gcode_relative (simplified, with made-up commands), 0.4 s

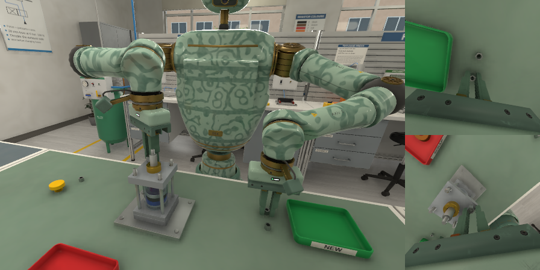R 499 -98 137, 0 -1 -100, -58 -81 1, 16. L 468 189 13, 0 0 -100, 1 -100 0, 12. Base. Camera 858 110 351, -91 -21 -37, -24 97 2

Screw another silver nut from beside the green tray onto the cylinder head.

T1 G91 G1 X5.9 Y7.2 Z-0.2 A0.0 B0.0 C0.0 S15.0
T2 G91 G1 X3.1 Y-0.8 Z41.5 A-0.1 B0.0 C0.4 S0.4
M100 (base) 0.0 -0.3 -0.1
